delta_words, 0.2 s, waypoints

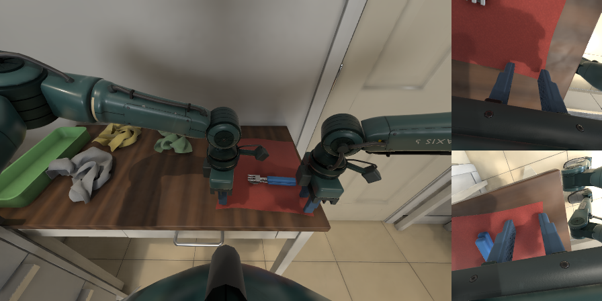R 207 400 253, 1 100 -1, -8 -1 -100, 34. L -6 397 274, 0 100 1, -8 1 -100, 34. Base. Head 0 42. Camera 1278, 0 67 74, 100 0 0

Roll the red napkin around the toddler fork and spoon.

R down 3 near 1 L down 4 near 2 tipaway 0 B500500500
